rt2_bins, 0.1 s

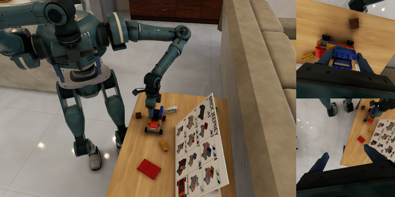R 416 15 506, 0 0 -100, 0 100 0, 110. L 290 303 87, 0 0 -100, -85 53 0, 71. Base. Camera 1013 58 929, -68 21 -70, 32 95 -3

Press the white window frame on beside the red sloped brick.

0 128 128 128 128 128 128 0 128 128 136 128 128 128 91 128 128 128
